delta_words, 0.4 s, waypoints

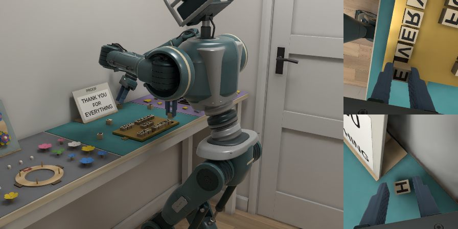R -261 562 1944, -44 87 -21, -43 0 90, 36. L -2 555 1706, -1 100 1, -82 -1 57, 23. Base. Camera 609, 0 31 95, 100 0 0

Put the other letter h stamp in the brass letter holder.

R left 2 down 14 near 1 L down 12 near 1 tipaway 0 close 10 B499500500
